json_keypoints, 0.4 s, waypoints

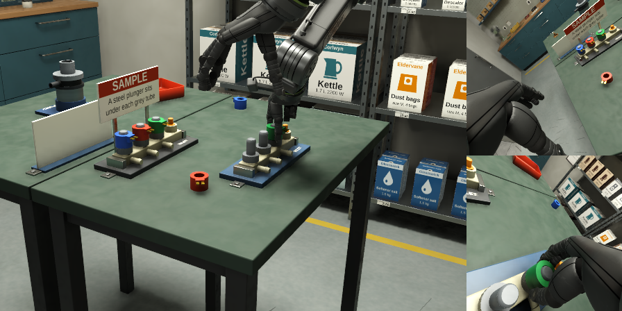R 547 -46 59, 1 0 -100, 37 -93 1, 27, tips 11 17 104, 21 57 105, 5 56 104, -8 36 47, -19 35 43. L 505 333 261, 0 0 -100, -100 0 0, 81, tips 13 10 103, 18 -89 104, 3 -90 105, -11 -90 102, -24 -88 86. Base. Camera 290 1024 447, 29 -88 -37, -95 -32 2
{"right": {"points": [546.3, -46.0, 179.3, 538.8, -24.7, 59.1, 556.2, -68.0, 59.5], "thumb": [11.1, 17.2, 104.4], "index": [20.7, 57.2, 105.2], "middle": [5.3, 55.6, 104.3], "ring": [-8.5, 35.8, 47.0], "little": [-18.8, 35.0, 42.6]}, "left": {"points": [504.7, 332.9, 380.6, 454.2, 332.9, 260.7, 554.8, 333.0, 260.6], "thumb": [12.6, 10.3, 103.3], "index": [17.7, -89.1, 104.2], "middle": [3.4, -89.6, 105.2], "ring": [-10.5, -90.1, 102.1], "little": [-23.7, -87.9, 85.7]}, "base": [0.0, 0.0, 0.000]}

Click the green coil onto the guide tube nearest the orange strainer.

{"right": {"points": [546.9, -45.2, 180.3, 537.9, -21.0, 60.2, 557.8, -70.3, 60.5], "thumb": [10.7, 13.2, 104.4], "index": [20.6, 59.6, 105.0], "middle": [5.3, 59.7, 104.4], "ring": [-8.5, 35.9, 46.9], "little": [-18.6, 35.0, 42.5]}, "left": {"points": [505.7, 333.0, 380.1, 455.2, 333.1, 260.2, 555.8, 333.2, 260.1]}, "base": [-0.5, 0.4, 0.000]}
